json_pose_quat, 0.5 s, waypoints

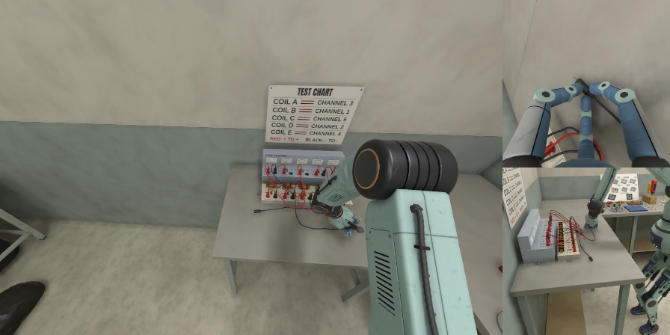R 461 -192 17, 3 -67 -74, -4 74 -67, 13, tips 0 -15 146, 13 7 146, -12 7 146. Base. Camera 56 215 691, 75 5 -66, 6 -100 0
{"arm": {"position": [0.461, -0.192, 0.017], "rotation": [0.008, -0.026, 0.932, -0.361], "gripper": 0.013, "thumb": [0.000, -0.015, 0.146], "index": [0.013, 0.007, 0.146], "middle": [-0.012, 0.007, 0.146]}, "base": [0.000, 0.000, 0.000]}

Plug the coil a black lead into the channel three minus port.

{"arm": {"position": [0.460, -0.193, 0.016], "rotation": [0.007, -0.026, 0.932, -0.361], "gripper": 0.000, "index": [-0.003, -0.002, 0.136], "middle": [0.004, -0.002, 0.136]}}
